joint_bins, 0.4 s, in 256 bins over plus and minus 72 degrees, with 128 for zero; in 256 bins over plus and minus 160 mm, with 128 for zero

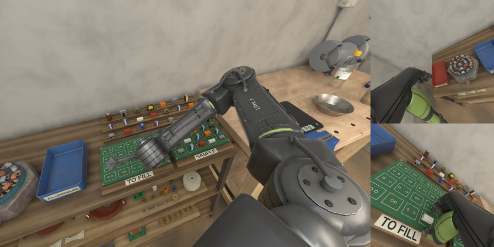R joints 88 44 -113 126 35 -86 115, 438 -186 29, 6 -3 -100, 92 -38 6, 23, tips 15 20 124, 15 72 125, 6 44 67, -10 41 60, -22 40 54. L joints -10 118 27 105 103 -63 29, 461 371 330, 0 0 -100, -100 0 0, 96, tips 15 12 123, 21 -106 124, 4 -106 125, -13 -107 122, -28 -104 102. Torso joints 440. Base. Head -42 43. Camera 84 -54 552, 54 -48 -69, -66 -75 0

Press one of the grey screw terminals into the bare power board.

137 144 132 129 137 136 110 56 128 131 128 128 127 128 128 127 133 128 127 130 128 128 130 128 128 128 128 128 128 128 255 128 128 128 128 128 128 128 128 128 128 128 128 128 128 128 128 128 128 128 128 128
